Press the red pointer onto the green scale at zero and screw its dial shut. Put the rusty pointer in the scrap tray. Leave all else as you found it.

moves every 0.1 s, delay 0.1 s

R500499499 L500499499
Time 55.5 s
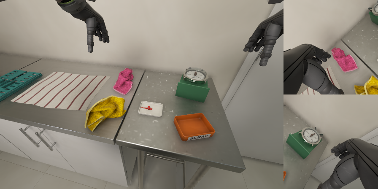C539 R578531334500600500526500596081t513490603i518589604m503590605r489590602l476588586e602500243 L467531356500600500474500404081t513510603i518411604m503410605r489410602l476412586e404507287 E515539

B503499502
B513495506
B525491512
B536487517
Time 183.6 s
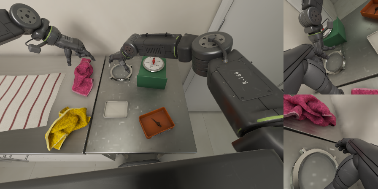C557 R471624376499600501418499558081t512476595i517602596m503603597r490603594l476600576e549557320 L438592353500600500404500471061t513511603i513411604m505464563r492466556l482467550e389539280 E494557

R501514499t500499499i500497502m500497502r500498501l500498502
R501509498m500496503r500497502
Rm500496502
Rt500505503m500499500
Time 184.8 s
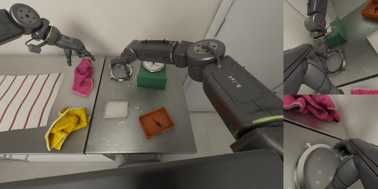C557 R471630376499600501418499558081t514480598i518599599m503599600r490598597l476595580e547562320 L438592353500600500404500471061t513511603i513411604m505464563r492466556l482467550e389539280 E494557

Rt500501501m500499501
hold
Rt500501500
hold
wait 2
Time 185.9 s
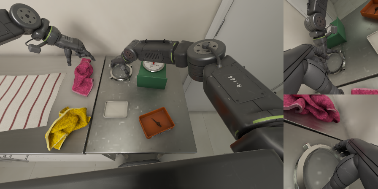C557 R471630376499600501418498558081t513482600i518596601m503597602r490594600l476592583e547561320 L438592353500600500404500471061t513511603i513411604m505464563r492466556l482467550e389539280 E494557

Rt500528505i499485504m500491501r500497501
Rt500528505i499484504m500491502r500494502
R501499498t500533504i499482504m500490501r500493502
R501498499t500531504
R501496499r501493502
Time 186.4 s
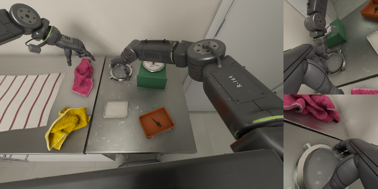C557 R471630376499600501418499558081t513486601i518594601m503595602r489592601l476589585e547561320 L438592353500600500404500471061t513511603i513411604m505464563r492466556l482467550e389539280 E494557

R501494499m501491502
R501492498
R501491498t498529504i499483505e499494501
R501489498t498527504i499483505e500492501
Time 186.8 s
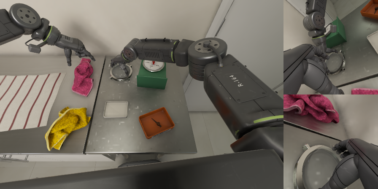C557 R471628376499600501418499558081t514486602i518595601m503596602r489593601l476589585e548560320 L438592353500600500404500471061t513511603i513411604m505464563r492466556l482467550e389539280 E494557

R501489498t497524503i499484504
Rt497519503i499487504m501492502r502494502
Rt496515502i499489503m501493501
Rt496512502i499490503m501494501
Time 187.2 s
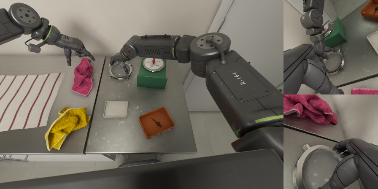C557 R471625376499600501418499558081t514487602i518595601m503596602r489593601l476589585e548557320 L438591353500600500404500471061t513511603i513411604m505464563r492466556l482467550e389539280 E494557

R501498499t495509501i499491503
Ri499490503
Rt496510502i499489504
Rt497512502i499488504m500492501
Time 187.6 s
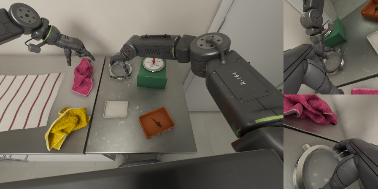C557 R471625376499600501418499558081t513486601i518595600m503596602r490594601l476589585e548557320 L438591353500600500404500471061t513511603i513411604m505464563r492466556l482467550e389539280 E494557

Rt498518504i499486505m500491502r501493502
Rt499521504i499486504
hold
Rt499520504i499488503m501493501
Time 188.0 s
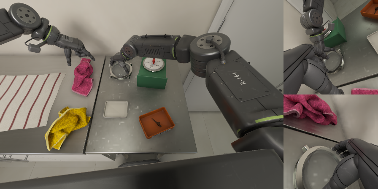C557 R471625376499600501418499558081t512485601i518594602m503595602r490592602l476589585e548557320 L438591353500600500404500471061t513511603i513411604m505464563r492466556l482467550e389539280 E494557

hold
Rt499518503i499489503m500494501r501495501
hold
hold
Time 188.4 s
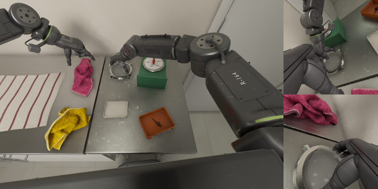C557 R471625376499600501418499558081t513486601i518595601m503596602r490593601l476589585e548557320 L438591353500600500404500471061t513511603i513411604m505464563r492466556l482467550e389539280 E494557

Rt498516503i499486504m501491502
hold
Rt498515503i499487504
R502490498t498512503i499489504m500492502
R502477498t498510502m500493502r501495501
R501461498t498510502i499491503m500494501
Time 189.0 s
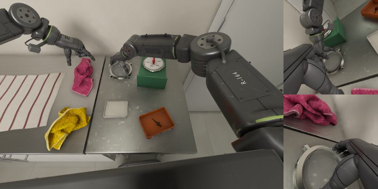C557 R471624376499600501418499558081t513485601i518594601m503595602r490593601l476589585e548557320 L438591353500600500404500471061t513511603i513411604m505464563r492466556l482467550e389539280 E494557

R501449498t498510502i499493502m500496501r501497501
R503443498t498509502e508469501 Le502501503
R507441498t498508502e510467500
R522452497500501500500t498507501
